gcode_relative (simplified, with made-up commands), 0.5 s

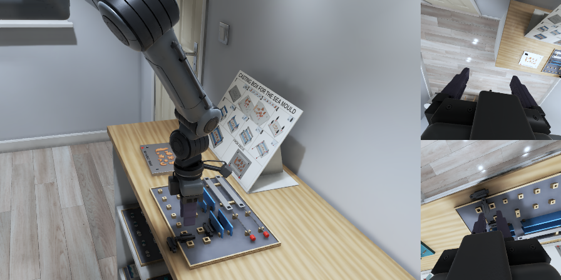R 295 -444 73, 3 0 -100, 14 99 0, 26. L 440 374 555, 0 0 -100, 0 -100 0, 94. Base. Camera -6 -1152 665, 39 81 -44, 91 -40 8

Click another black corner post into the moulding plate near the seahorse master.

T1 G91 G1 X-3.4 Y-13.0 Z-10.6 A0.0 B1.8 C-0.2 S25.6
